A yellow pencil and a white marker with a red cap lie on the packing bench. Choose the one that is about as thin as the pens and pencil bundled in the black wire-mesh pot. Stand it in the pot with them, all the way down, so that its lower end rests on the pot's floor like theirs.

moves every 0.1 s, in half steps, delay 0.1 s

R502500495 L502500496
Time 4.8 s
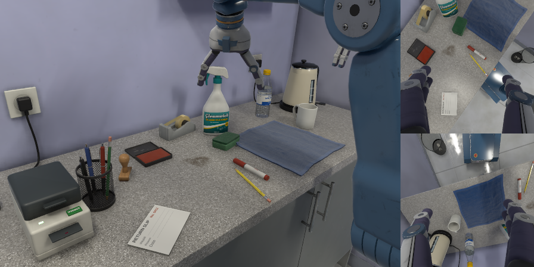C524 R623542487500600500411500454126t500425646i512574647m488574647e661504414 L521547434510594533595500470126t500575645i512426647m488426647e558499340

hold
L502498496
hold
hold
hold
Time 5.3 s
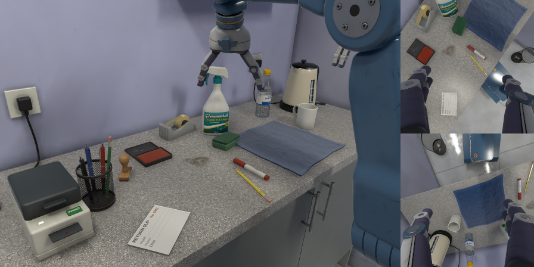C524 R623542487500600500411500454126t500425646i512574647m488574647e661505414 L521547434510594533595500470126t500575645i512426647m488426647e558499340

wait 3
L502500496500502500500t500499500i500501500m500501500
L507510494499512502500t500488500i500512500m500512500
L513522495500522504500
L518532495501530507500t500489500i500511500m500511500
L520536494501536507500t500492499i500510499m500510499
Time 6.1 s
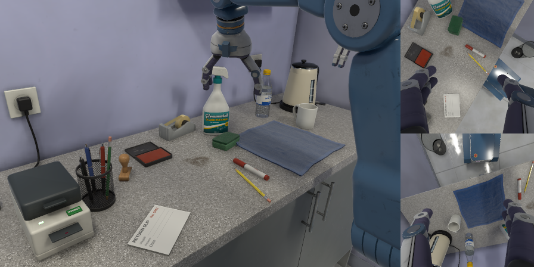C524 R623542487500600500411500454126t500425646i512574647m488574647e661505414 L523551434512594531591502459111t500564646i512437647m488437647e558499340

L521538492499538506500t500494500i500511500m500511500
L518538493499538508500t500494500i500511500m500511500
L519540491500540509500t500494500i500512500m500512500
L521542492501540507500t500493500i500512496m500512496
L521540492501538507500t500492500i500512492m500512492
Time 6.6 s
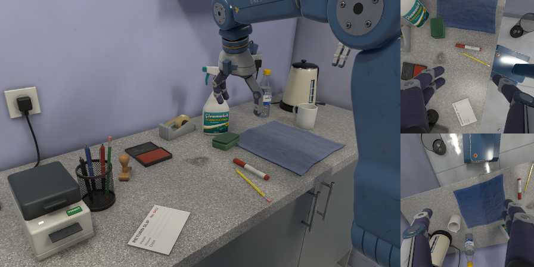C524 R623542487500600500411500454126t500425646i512574647m488574647e661505414 L528562433515595527571508430086t500555646i512452647m488452647e559499341

L521540492501538507500t500492500i500513485m500513485
L522540490499540506500t500491497i500511487m500511487
L522540490499540508500t500491494i500510492m500510492
L519538491501538507500t500491490i500510497m500510497
L520540489501538507500t500489487i500511499m500511499
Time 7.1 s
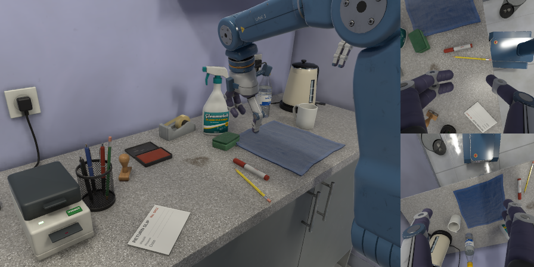C524 R623542487500600500411500454126t500425646i512574647m488574647e661505414 L533573432517596521541512410054t500542642i512471631m488471631e561499344

L520540489501538507500t500489489i500507499m500507499
L520538489501538507500t500491493i500505500m500505500
L520538489501540507500t500493497i500504500m500504500
L520540489501540507500t500495499
L520542489501540507500t500495500
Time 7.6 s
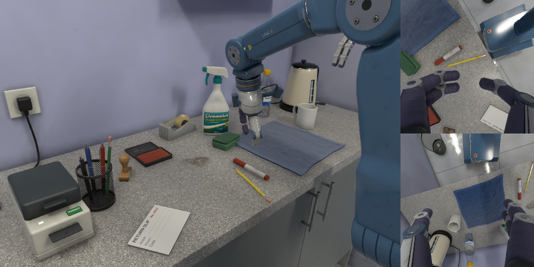C524 R623542487500600500411500454126t500425646i512574647m488574647e661505414 L538584429517597515506515401030t500528629i512481631m488481631e564499347

L520542489501540507500t500496500
L518540488501538507500t500492498i500504498m500504498
L518538488501538507500t500495500i500501500m500501500
L518538488501538507500t500497499i500503499m500503499
L519540487501540507500t500494498i500505498m500505498
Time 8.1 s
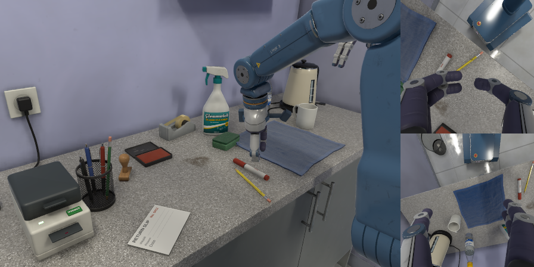C524 R623542487500600500411500454126t500425646i512574647m488574647e661505414 L542595427515598510470515406019t500520628i512484630m488484630e569500352

L518540488501540507500t500499500i500501500m500501500
L516540488501540507500t500500501i500498501m500498501
L516540488501540507500t500502502i500496502m500496502
L516540488501540507500i500497501m500497501
L516540489501538507500
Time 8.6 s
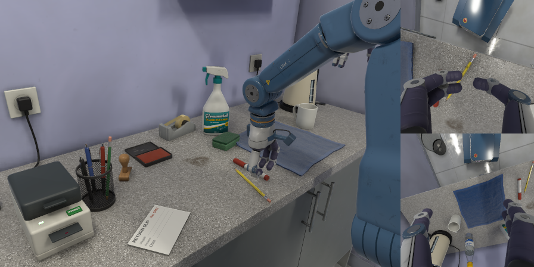C524 R623542487500600500411500454126t500425646i512574647m488574647e661505414 L546607424512599506437512423018t500518629i512484630m488484630e575501359

L514542489501540507500
L513544490501540507500
L513544490499538506500
L510536491500532504500
L510528493501526503500
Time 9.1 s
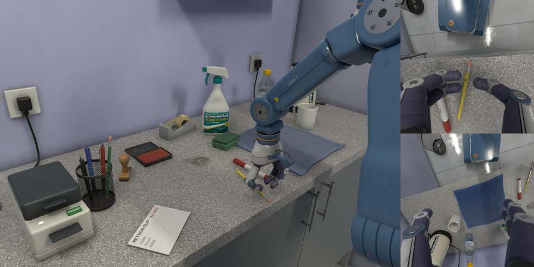C524 R623542487500600500411500454126t500425646i512574647m488574647e661505414 L549619422507600503414507450019t500519629i512483631m488483631e581505366

L507516494501516503500
hold
hold
hold
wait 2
L508496497
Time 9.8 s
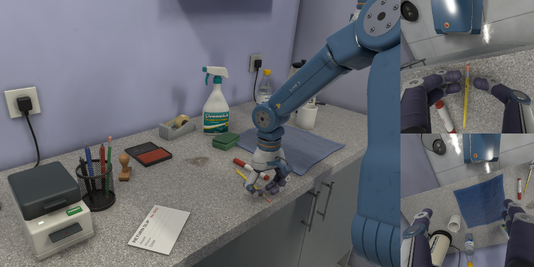C524 R623542487500600500411500454126t500425646i512574647m488574647e661505414 L549622422506600503409506458019t500519629i512483631m488483631e583506369

hold
hold
hold
hold
L503500497
L503504499
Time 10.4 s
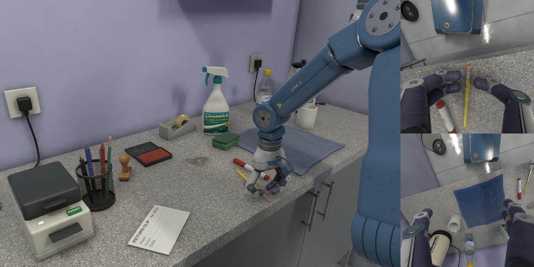C524 R623542487500600500411500454126t500425646i512574647m488574647e661505414 L549622422506600503410506458019t500519629i512483631m488483631e584506369

L502508501501502498500
L503510499
L503510497
L505508498
L506508496
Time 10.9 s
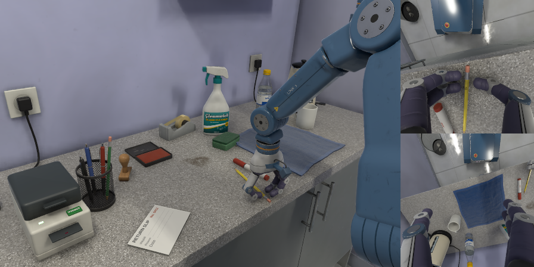C524 R623542487500600500411500454126t500425646i512574647m488574647e661505414 L549624422507600503409507459019t500519629i512483631m488483631e581507370

L506510496
L505510498
L503498497
hold
L505498498
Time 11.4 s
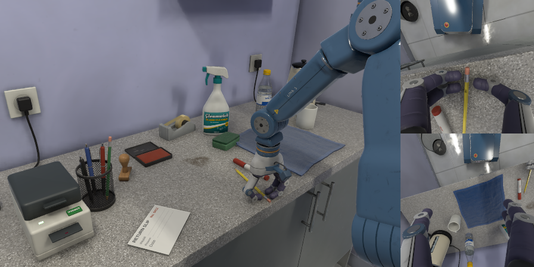C524 R623542487500600500411500454126t500425646i512574647m488574647e661505414 L549626422506600503409507459019t500518629i512483631m488483631e581508372

Lt500500501
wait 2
L505500498t500498501i500502500m500502500
Lt500495500i500505500m500505500
hold
Lt500496500i500505500m500505500
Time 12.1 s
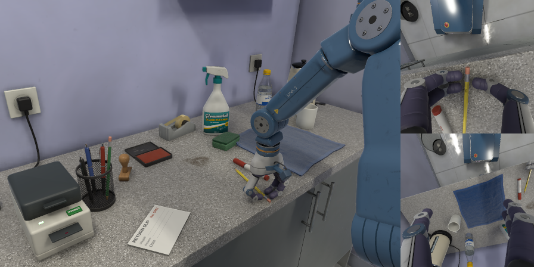C524 R623542487500600500411500454126t500425646i512574647m488574647e661505414 L549626422506600503409507459013t500516629i512485631m488485631e581508372

Lt500497500i500505500m500505500
Li500505500m500505500
Lt500497500i500505500m500505500
Lt500497501i500505500m500505500
Lt500501500i500501499m500501499
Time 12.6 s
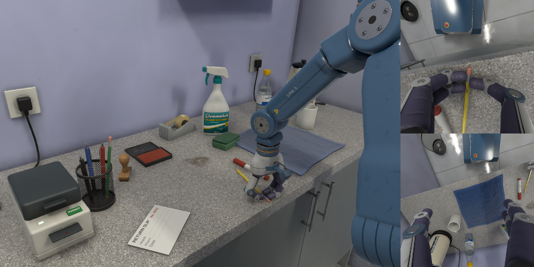C524 R623542487500600500411500454126t500425646i512574647m488574647e661505414 L549626422506600503409507459003t500512629i512491631m488491631e581508372

Lt500499498i500502498m500502498
Lt500498498
Lt500496498i500503499m500503499
Lm500502499
hold
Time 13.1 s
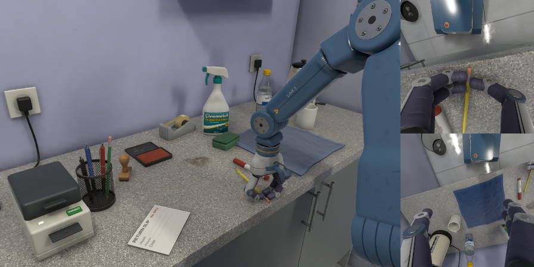C524 R623542487500600500411500454126t500425646i512574647m488574647e661505414 L549626422507600503409507459003t500512629i512492630m488492630e581508372

hold
L503490497497502501500
L499478497495506502500
L490464498489512506500
L480454496483516508500
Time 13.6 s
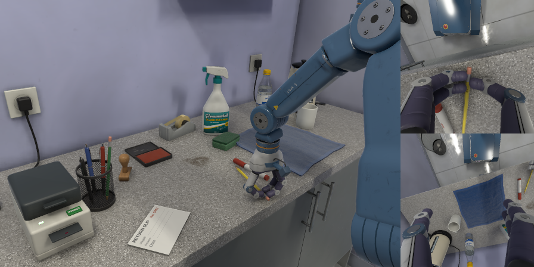C524 R623542487500600500411500454126t500425646i512574647m488574647e661505414 L548623422505600500408505461002t500512629i512492631m488492630e582507371

L464446493480522511500
L449440493476526514500
L436436491474526515500
L430436491473526516500
L426434489473524516500
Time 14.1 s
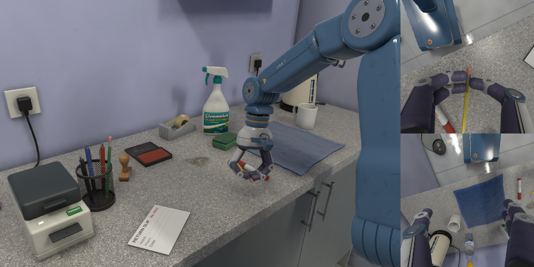C524 R623542487500600500411500454126t500425646i512574647m488574647e661505414 L535608421493598480402489481002t500512629i512492631m488492630e577506369

L421426487473524516500
L420424484473522516500
L421426485473520516500
L421428485472518518500
L419428486472516518500
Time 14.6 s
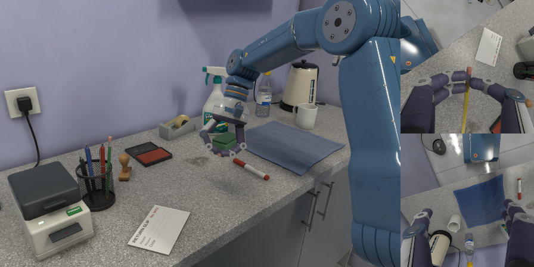C524 R623542487500600500411500454126t500425646i512574647m488574647e661505414 L513589418473588461404473505002t500512629i512492631m488492630e566507368

L417428485472516518500
L419430486473514516500
L417428485472514518500
L419430486472512518500
L417428485470512518500
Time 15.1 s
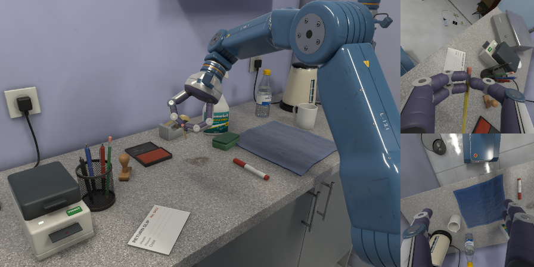C524 R623542487500600500411500454126t500425646i512574647m488574647e661505414 L490570415455572447411462525002t500512629i512492631m488492630e557510371

L418432483470512518500
L419434481470512518500
L418434479469512517500
L418440477467512516500
L420448473464510517500
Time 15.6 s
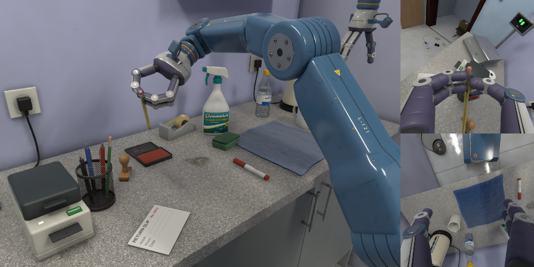C524 R623542487500600500411500454126t500425646i512574647m488574647e661505414 L467551411440548436420459544002t500512629i512492631m488492630e547517374

L424462473463510514500
L427474472459510513500
L439490471461508509500
L449502471462506507500
L466512474468504503500
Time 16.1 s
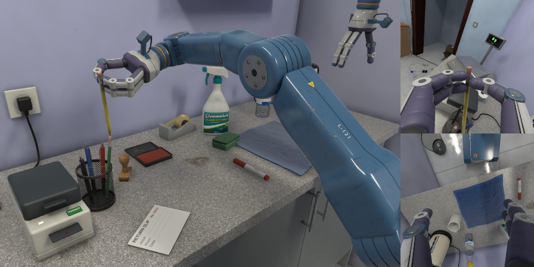C524 R623542487500600500411500454126t500425646i512574647m488574647e661505414 L448543406432519429428469562002t500512629i512492631m488492630e537525376

L479516478475502502500
L492510483487500501500
hold
hold
hold
L502518490499500502500
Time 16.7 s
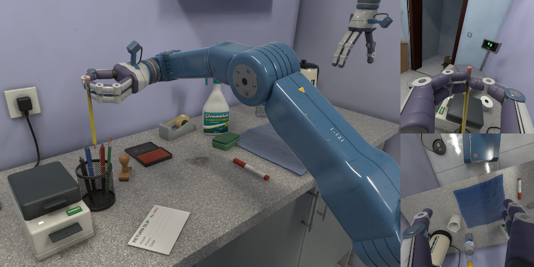C524 R623542487500600500411500454126t500425646i512574647m488574647e661505414 L443545403431508428429478566002t500512629i512492631m488492630e533528376

L500538491
L498562490500498504500
L500580491
L501596492t500497499i500503498m500502500
L501600492
